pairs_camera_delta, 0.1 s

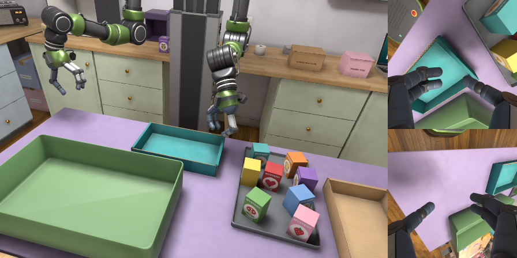R -452 -147 926, 31 91 28, 91 -21 -35, 65, tips 0 -42 141, 12 40 142, -12 40 142. L 83 13 826, -15 86 49, 47 50 -73, 33, tips 0 25 129, 12 -25 131, -12 -24 130. Base. Camera 577, 6 -82 -57

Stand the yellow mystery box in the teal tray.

R: position x=+0 y=+0 z=+0 grip=-1 thumb thumb_x=+0 thumb_y=+0 thumb_z=+1 index index_x=+0 index_y=+0 index_z=+0 middle middle_x=+0 middle_y=+0 middle_z=+0 | L: position x=-6 y=-1 z=-12 rotation rx=+1.4 ry=+19.3 rz=+7.4 grip=+1 thumb thumb_x=+0 thumb_y=+0 thumb_z=+0 index index_x=+0 index_y=-1 index_z=+0 middle middle_x=+0 middle_y=+0 middle_z=+0
